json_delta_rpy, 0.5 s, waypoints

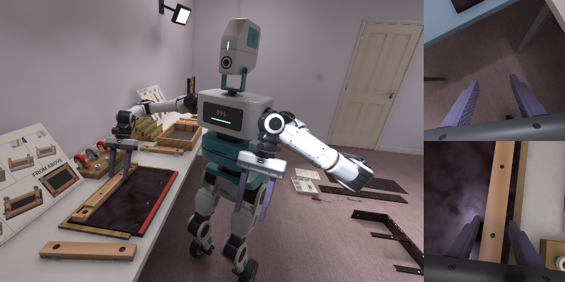R 477 -303 50, 36 19 -91, 47 -88 0, 54. L 427 301 160, 34 5 -94, 16 -99 0, 60. Base. Camera 883 467 569, -76 -52 -39, -59 81 6

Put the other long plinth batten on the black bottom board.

{"right": {"position": {"x": -3.7, "y": -9.8, "z": 32.3}, "rotation": {"roll": -0.5, "pitch": 0.3, "yaw": 0.0}}}
